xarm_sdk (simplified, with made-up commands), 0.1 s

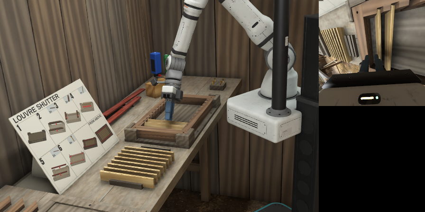R 277 402 84, -29 41 -86, 49 -71 -51, 16. Base. Camera -1086 1289 769, 79 -49 -36, -55 -83 -7
arm.set_servo_cartesian([276.9, 402.4, 83.8, -149.6, 0.3, 34.6])
arm.set_gripper_position(122)
base.move(0.0, 0.0, 0.0)

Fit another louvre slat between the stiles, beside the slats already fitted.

arm.set_servo_cartesian([243.3, 446.2, 84.7, -157.3, 0.0, 34.6])
